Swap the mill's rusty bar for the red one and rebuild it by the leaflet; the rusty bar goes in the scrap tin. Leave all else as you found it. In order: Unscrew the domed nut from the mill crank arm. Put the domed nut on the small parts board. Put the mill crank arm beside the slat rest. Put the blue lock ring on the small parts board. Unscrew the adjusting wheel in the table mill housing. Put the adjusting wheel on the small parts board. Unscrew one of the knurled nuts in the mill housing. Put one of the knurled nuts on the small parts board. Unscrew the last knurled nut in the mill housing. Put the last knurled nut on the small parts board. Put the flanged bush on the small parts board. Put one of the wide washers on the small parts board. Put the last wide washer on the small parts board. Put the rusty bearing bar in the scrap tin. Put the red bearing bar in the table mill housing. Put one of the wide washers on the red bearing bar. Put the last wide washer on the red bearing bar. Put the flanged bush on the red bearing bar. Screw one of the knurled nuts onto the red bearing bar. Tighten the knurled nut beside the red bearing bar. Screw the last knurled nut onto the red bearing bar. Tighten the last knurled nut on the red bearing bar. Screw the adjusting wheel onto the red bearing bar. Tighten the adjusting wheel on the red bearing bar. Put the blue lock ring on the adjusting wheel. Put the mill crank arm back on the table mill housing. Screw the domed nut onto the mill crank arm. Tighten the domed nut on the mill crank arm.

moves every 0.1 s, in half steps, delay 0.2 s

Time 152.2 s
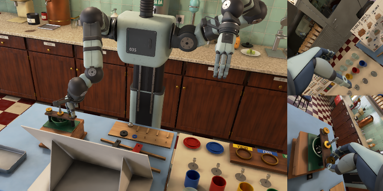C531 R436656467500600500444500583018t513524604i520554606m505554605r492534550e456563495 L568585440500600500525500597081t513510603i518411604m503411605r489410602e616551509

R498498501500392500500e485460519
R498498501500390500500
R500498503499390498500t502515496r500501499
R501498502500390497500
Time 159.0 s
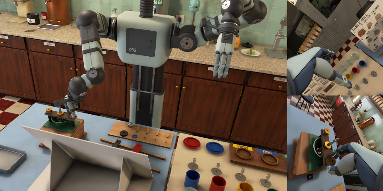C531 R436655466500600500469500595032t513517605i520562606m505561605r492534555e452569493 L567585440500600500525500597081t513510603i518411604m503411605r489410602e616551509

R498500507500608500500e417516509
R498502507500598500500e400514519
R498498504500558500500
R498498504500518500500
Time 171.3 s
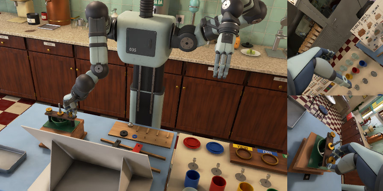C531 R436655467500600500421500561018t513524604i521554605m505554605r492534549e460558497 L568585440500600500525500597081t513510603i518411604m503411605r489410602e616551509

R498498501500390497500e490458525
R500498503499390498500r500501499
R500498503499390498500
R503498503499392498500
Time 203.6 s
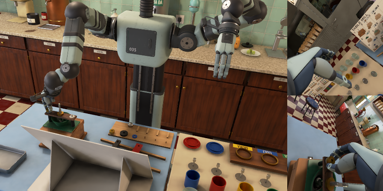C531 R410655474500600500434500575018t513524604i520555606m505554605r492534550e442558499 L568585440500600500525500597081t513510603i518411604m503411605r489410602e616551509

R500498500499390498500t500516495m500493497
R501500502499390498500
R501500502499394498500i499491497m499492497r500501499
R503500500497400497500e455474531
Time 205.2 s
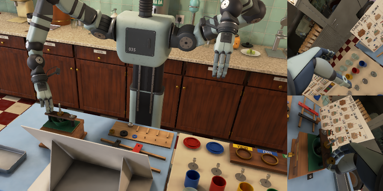C531 R409655473499600500555500417018t511523605i520553605m504553605r491536547e408549525 L567585440500600500525500597081t513510603i518411604m503411605r489410602e616551509

R507498505502386499500t502518494i499494498m501496498
R507500505502386499500
R504500505502388499500
R504498505501390502500
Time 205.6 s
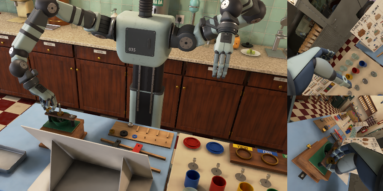C531 R409655473500600499600500496018t513522605i520553605m505551605r491536547e409563514 L567585440500600500525500597081t513510603i518411604m503411605r489410602e616551509

R502498506501388502500
R502498506501388502500
R501498504501392502500
R501498504501398502500e588512452
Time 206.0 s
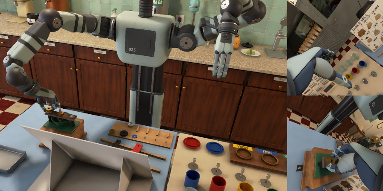C531 R410655473501600499570500571018t514523605i520554605m505552605r491536547e417573504 L567585440500600500525500597081t513510603i518411604m503411605r489410602e616551509

R501498504501434502500t499517495
R501498504501474502500
R498498504
hold
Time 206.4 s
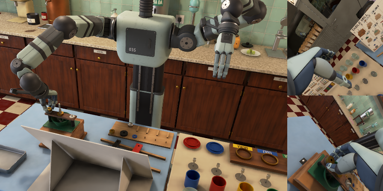C531 R410655473501600499520500598017t515524604i520555605m505552605r491536547e430574497 L567585440500600500525500597081t513510603i518411604m503411605r489410602e616551509

Rt498512496i499493498m500496498
R500498506500502503500t500505499i500497499m500498499
R501498504501504502500t501500500i500501500m500499500e497494503
R500498503501504502500t501500500m500501500e495492504
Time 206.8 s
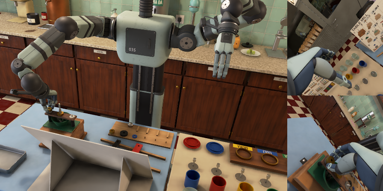C531 R410655473501600500517500598017t513524604i520555605m505553605r491536547e430574496 L567585440500600500525500597081t513510603i518411604m503411605r489410602e616551509

R498498504500504500500t501500500i500501500e493496504
R498498504500504500500t500499500i500501500m500501500
R498500504500510500500t500498500i500503500m500503500
R498502504498546501500t500495500i500505500m500507500r500499502
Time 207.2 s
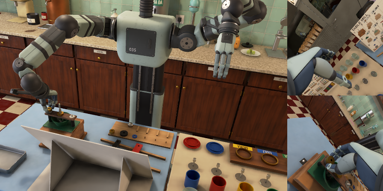C531 R410655473500600500520500598021t514522605i521556605m506554605r491536547e430572497 L567585440500600500525500597081t513510603i518411604m503411605r489410602e616551509

R500500506498586501500t499494500r500498505
R500500506500604500500t499497500i499502500r500498506
R498500504500608500500i499501500m500502500r500499505
R500500503500608500500r500500504
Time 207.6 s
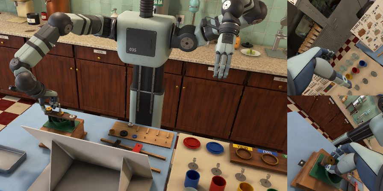C531 R410655473500600500552500585029t514518605i521561605m506559605r492535549e421571502 L568586439500600500525500597081t513510603i518411604m503411605r489410602e616551509

R504498502500608500500
R504498502500610500500r500500502
R501498502500608500500
R502498499498608501500
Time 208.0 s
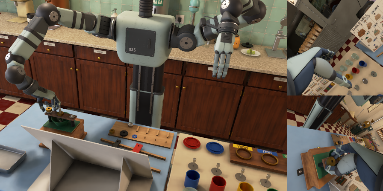C531 R410655474500600500598500519032t513517605i520561605m506561605r492534554e408564514 L567585440500600500525500597081t513510603i518411604m503411605r489410602e616551509

R503498500500608503500m499502500e487452554
R501498502501610502500
R501498502500608500500
R500498503500608503500e520464514
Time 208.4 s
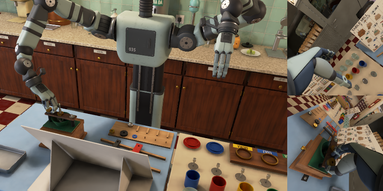C531 R410655473500600500581500441032t513517605i520561605m506561605r492534555e404554526 L567585440500600500525500597081t513510603i518411604m503411605r489410602e616551509

R498498501500608503500
R498498501500600503500
R498498501500592503500
R500498500498588501500
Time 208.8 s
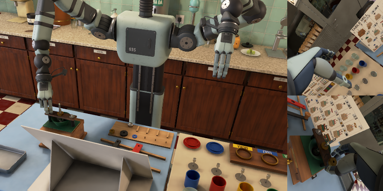C531 R410655474500600501512501401032t513517605i520562605m505562605r492534555e407546530 L567585440500600500525500597081t513510603i518411604m503411605r489410602e616551509

R500498500498584501500
R500498500500582500500
R498498501501586502500
R497500500501594502500
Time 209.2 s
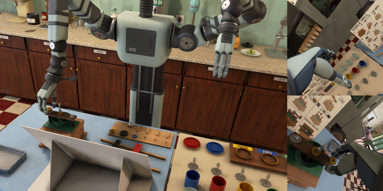C531 R410655474500600500448500415032t513517605i520561605m505562605r492534555e423541519 L567585440500600500525500597081t513510603i518411604m503411605r489410602e616551509

R497500500501602502500
R497500500500606503500
R498500501500610503500
R498500501500610500500
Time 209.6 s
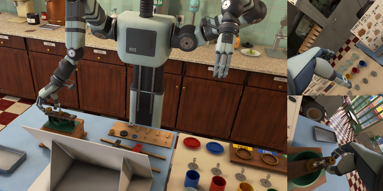C531 R410655474500600500405500468032t513517605i520562605m505562605r492534555e440544508 L568585440500600500525500597081t513510603i518411604m503411605r489410602e616551509

R497500503500610500500
R497500503501608502500
R497500503501608502500
R498500504498608501500
